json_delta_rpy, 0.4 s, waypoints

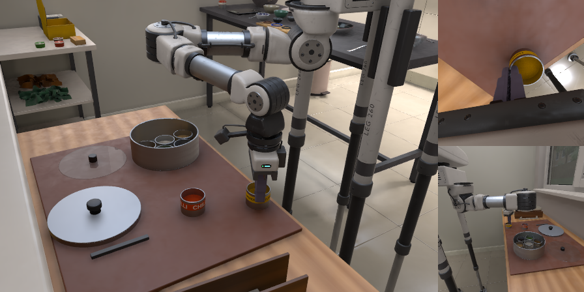R 494 229 51, 0 0 -100, -40 -92 0, 2. Base. Camera 857 804 534, -37 -80 -48, -91 41 1

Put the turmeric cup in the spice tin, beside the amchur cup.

{"arm": {"position": {"x": 5.6, "y": -17.6, "z": 65.7}, "rotation": {"roll": 0.2, "pitch": 0.0, "yaw": -0.4}, "grip": 0.00}, "base": {"forward": -0.2, "left": 0.1, "turn_left": 0.0}}
